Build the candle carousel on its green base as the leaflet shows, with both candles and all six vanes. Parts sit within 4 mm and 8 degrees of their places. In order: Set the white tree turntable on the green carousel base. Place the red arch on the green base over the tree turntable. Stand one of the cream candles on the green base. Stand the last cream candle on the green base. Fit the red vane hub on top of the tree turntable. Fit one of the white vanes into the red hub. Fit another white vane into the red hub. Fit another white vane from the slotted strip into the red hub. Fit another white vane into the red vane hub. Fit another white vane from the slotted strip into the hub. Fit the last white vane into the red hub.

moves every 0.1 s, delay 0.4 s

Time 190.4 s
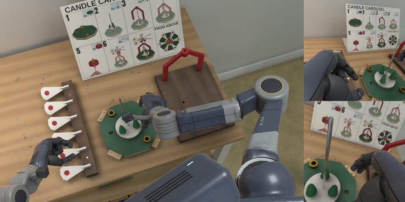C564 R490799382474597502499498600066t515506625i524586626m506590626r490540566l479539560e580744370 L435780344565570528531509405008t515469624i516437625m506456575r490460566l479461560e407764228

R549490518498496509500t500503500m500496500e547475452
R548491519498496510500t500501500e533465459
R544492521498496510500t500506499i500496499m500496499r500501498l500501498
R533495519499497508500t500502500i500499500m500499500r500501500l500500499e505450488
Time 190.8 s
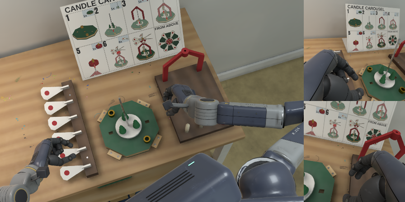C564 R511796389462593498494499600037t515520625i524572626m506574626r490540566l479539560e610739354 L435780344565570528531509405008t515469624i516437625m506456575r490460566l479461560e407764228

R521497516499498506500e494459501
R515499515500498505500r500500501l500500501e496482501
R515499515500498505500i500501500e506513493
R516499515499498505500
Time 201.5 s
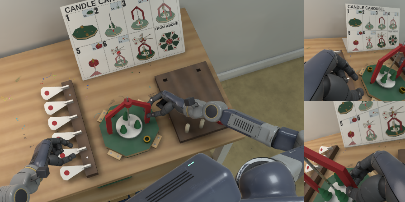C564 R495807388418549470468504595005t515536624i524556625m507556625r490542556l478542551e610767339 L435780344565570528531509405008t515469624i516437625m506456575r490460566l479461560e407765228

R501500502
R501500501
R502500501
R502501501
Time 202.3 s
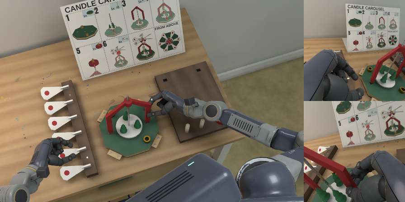C564 R495808389418549470468505595005t515536624i524556625m507556625r490542556l478542551e610767338 L435780344565570528531509405008t515469624i516437625m506456575r490460566l479461560e407765228

hold
hold
R500500499501499499500
R499500499501499498500
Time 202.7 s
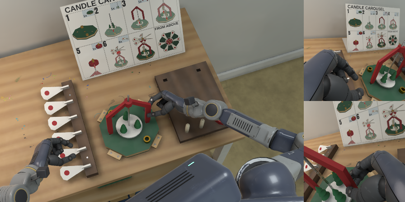C564 R495809389419549469467505594005t516536624i524556625m507556625r490542556l478542551e609769337 L435780344565570528531509405008t515469624i516437625m506456575r490460566l479461560e407765228

R499499499501500498500
R500499499501501499500
hold
R500499498500502500500
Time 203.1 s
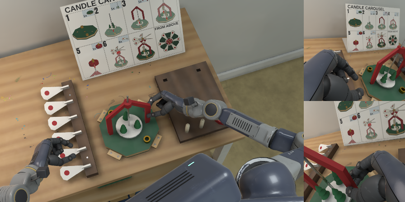C564 R494809389420550468465504594005t516536624i524556625m507556625r490542556l478542551e609769338 L435780344565570528531509405008t515469624i516437625m506456575r490460566l479461560e407765228

R500499498500502499500
R500499498501501499500
R500500498
R500500498502500500500
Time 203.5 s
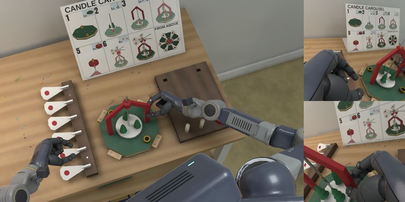C564 R494809389420551469467504594005t516536624i524556625m507556625r490542556l478542551e609766340 L435780344565570528531509405008t515469624i516437625m506456575r490460566l479461560e407765228

R499500498
R499500498501500500500
hold
hold
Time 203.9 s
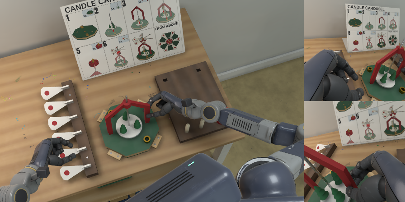C564 R494809389420553471468504595005t516536624i524556625m507556625r490542556l478542551e610763342 L435780344565570528531509405008t515469624i516437625m506456575r490460566l479461560e407765228

R500500500500499501500
R502499501499498502500t501515495i499493498r500501500
hold
hold
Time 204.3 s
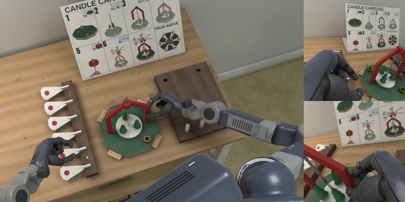C564 R494809389420553472468502595005t516536624i524556625m507556625r490542556l478542551e610763342 L436780344565570528531509405008t515469624i516437625m506456575r490460566l479461560e407765228

hold
hold
hold
hold
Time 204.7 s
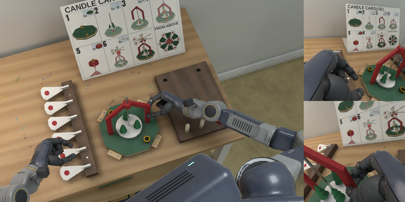C564 R494809389420552470466503594005t516536624i524556626m507556625r490543556l478542551e609768339 L435780344565570528531509405008t515469624i516437625m506456575r490460566l479461560e407765228

R501500500
hold
hold
R501499499
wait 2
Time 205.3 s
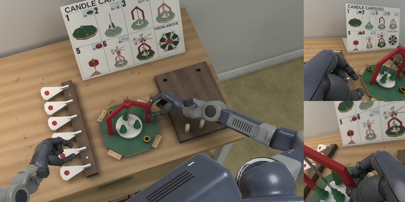C564 R495809389420552470467503594005t516536624i524556626m507556625r490543556l478542551e609768339 L435780344565570528531509405008t515469624i516437625m506456575r490460566l479461560e407765228

R500499499501500500500
hold
R500499498501501499500
R500499498501502499500
hold
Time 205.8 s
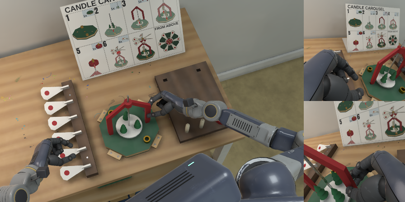C564 R495809389420552470467503594005t516536624i524556626m507556625r490543556l478542551e609768338 L435780344565570528531509405008t515469624i516437625m506456575r490460566l479461560e407765228

R500499499500501499500
R500499499501502499500
R500499498
R500500497502500499500
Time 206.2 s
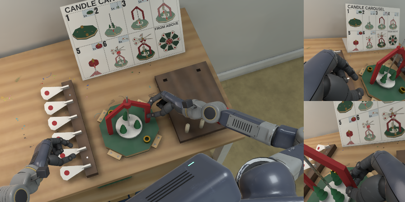C564 R494809389420553472468502595005t516536624i524556626m507556625r490543556l478542551e610765340 L435780344565570528531509405008t515469624i516437625m506456575r490460566l479461560e407765228

hold
R500500498501500500500
hold
hold
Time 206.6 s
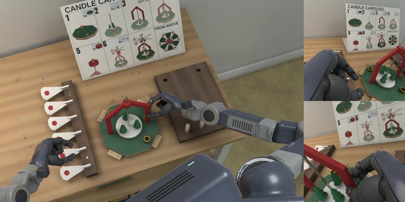C564 R494809389420554474470501595005t516536624i524556626m507556625r490543556l478542551e610760344 L435780344565570528531509405008t515469624i516437625m506456575r490460566l479461560e407765228

R501500500499499501500
R502499501498498501500
hold
R501499501
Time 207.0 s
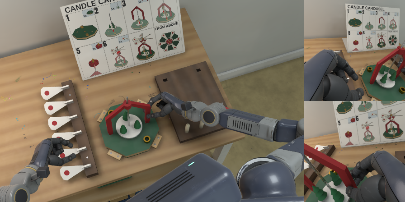C564 R494809389420555475470500595005t516536624i524556626m507556625r490543556l478542551e610758345 L435780344565570528531509405008t515469624i516437625m506456575r490460566l479461560e407765228

hold
hold
R500499499
R500498499499501499500
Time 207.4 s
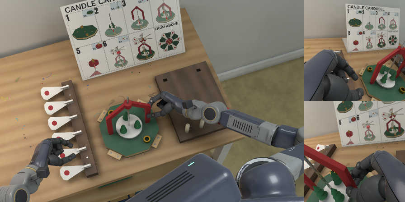C564 R495809389420553473468501595005t516536624i524556626m507556625r490543556l478542551e610765340 L435780344565570528531509405008t515469624i516437625m506456575r490460566l479461560e407765228

hold
R500499500500501499500
R500500499
R500499498501501499500
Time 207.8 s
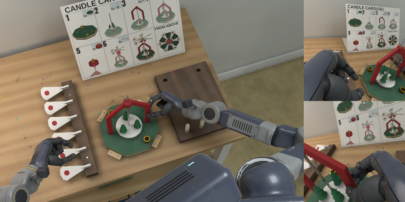C564 R495809389420553473469502595005t516536624i524556626m507556625r490543556l478542551e610765341 L435780344565570528531509405008t515469624i516437625m506456575r490460566l479461560e407765228

R499499497501502499500
R500499499e490462527
R500499499501501500500e494482512
R501500498502501499500e496492506
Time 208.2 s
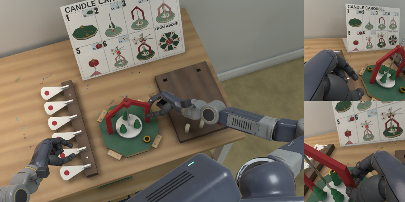C564 R494809389420554473470503595005t516536624i524556626m507556625r490543556l478542551e610759345 L435780344565570528531509405008t515469624i516437625m506456575r490460566l479461560e407765228

R501500498502500499500e497495504
Re499499501
hold
hold
